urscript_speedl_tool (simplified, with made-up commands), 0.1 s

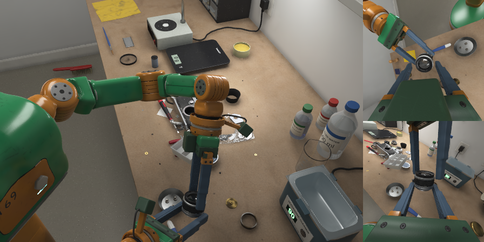R 20 645 325, 59 47 65, 79 -18 -59, 47. L 30 609 346, -12 81 -57, -16 55 82, 63. Camera 783, 0 74 68, 100 0 0

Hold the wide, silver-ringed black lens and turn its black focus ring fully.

right: speedl(in_tool([0.000, 0.000, 0.000, 0.00, 0.00, 0.00]), a=5)
right: rq_move(136)
left: speedl(in_tool([0.000, 0.000, 0.000, 0.00, 0.00, 0.00]), a=5)
left: rq_move(53)
